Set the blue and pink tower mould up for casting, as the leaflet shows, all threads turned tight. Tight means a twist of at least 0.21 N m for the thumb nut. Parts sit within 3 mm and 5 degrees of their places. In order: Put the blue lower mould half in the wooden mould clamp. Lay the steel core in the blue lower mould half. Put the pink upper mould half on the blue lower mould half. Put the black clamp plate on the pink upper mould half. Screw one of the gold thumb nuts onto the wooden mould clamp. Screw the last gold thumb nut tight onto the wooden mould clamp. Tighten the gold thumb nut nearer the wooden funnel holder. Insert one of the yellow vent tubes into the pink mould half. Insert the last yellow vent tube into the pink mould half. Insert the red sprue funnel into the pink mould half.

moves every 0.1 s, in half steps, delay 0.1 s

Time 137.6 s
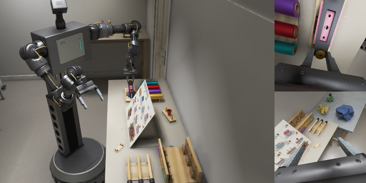C532 R441693531553568449431500428106e383722580 L487752701500600500400500491036e495649752

L498500499500394500500e503496500
L498500499500394500500
L500498500500392500500
L499500502500394500500
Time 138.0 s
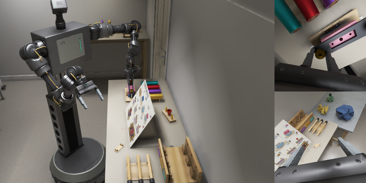C532 R441693531553568449431500428106e383722580 L487753701500600499436499423036e495649752

L500500500500394500500
L500500500500394500500
L500500500500394500500e502496497
L498500499500392500500
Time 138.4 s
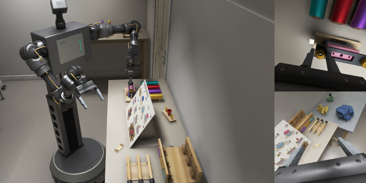C532 R441693531553568449431500428106e383722580 L487752701500600499519499402036e494650753

L500498497500394500500
L500498500500394500500
L500500500500394500500
L499500502499392502500
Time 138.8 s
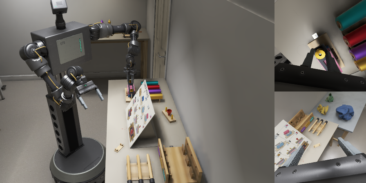C532 R441693531553568449431500428106e383722580 L487752701501600499583499444036e494650753

L500500500499392502500
L500500500500400500500e504494498
L500500500500438500500
L498498499500476500500
